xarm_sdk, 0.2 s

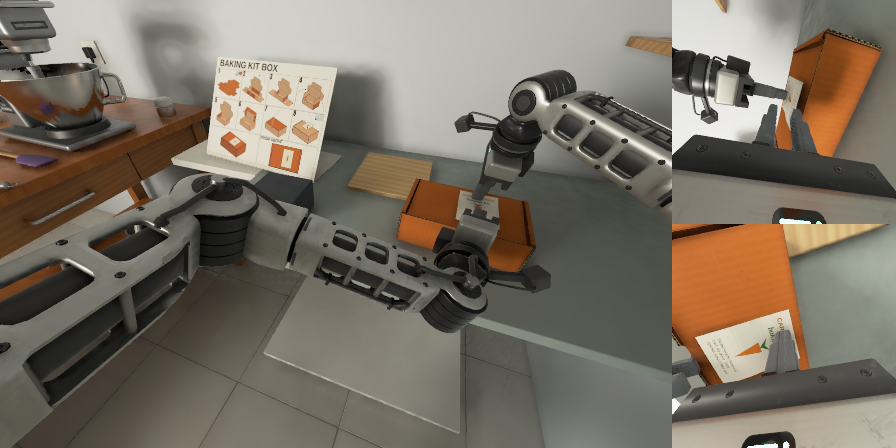R 613 -246 87, 26 0 -96, 91 -33 25, 0. L 502 -203 96, 89 -45 -11, -10 5 -99, 20. Base. Head 6 40. Camera 123 9 389, 76 7 -64, 10 -100 0
right.set_servo_cartesian([612.7, -245.9, 86.6, 165.5, -5.1, 71.3])
right.set_gripper_position(0)
left.set_servo_cartesian([501.8, -203.3, 95.9, -96.5, -0.1, -116.9])
left.set_gripper_position(154)
base.move(0.0, 0.0, 0.0)
head.move(5.6, 40.0)

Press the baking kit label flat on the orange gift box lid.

right.set_servo_cartesian([612.9, -246.8, 84.1, 165.9, -4.9, 71.2])
left.set_servo_cartesian([516.0, -176.3, 107.6, -100.0, 0.0, -116.8])
left.set_gripper_position(231)
base.move(0.1, -0.1, 0.0)
